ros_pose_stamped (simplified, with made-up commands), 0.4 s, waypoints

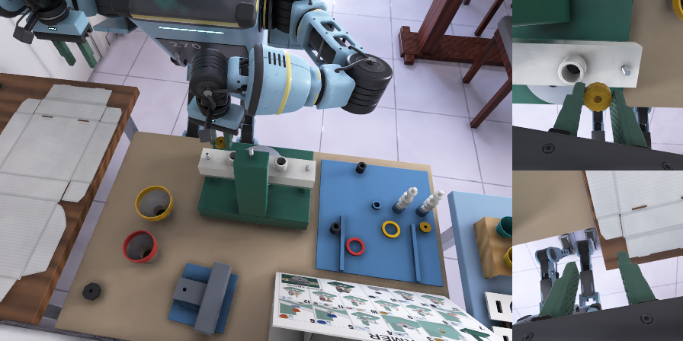R 322 -238 323, -1 0 -100, 0 -100 0, 43. L 445 122 228, 0 0 -100, -20 -98 0, 29. Base. Camera 887 277 871, -50 -8 -86, -14 99 -1
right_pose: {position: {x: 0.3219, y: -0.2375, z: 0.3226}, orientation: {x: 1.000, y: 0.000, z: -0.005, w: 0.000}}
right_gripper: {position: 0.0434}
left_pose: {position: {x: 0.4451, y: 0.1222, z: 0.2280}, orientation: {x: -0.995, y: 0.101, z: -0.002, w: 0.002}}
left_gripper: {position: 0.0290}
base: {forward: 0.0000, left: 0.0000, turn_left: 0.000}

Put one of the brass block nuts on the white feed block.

right_pose: {position: {x: 0.3222, y: -0.2369, z: 0.3227}, orientation: {x: 1.000, y: 0.000, z: 0.000, w: 0.000}}
left_pose: {position: {x: 0.4605, y: 0.0861, z: 0.2120}, orientation: {x: -0.997, y: 0.077, z: -0.003, w: 0.000}}
left_gripper: {position: 0.0000}
base: {forward: 0.0000, left: -0.0001, turn_left: 0.000}
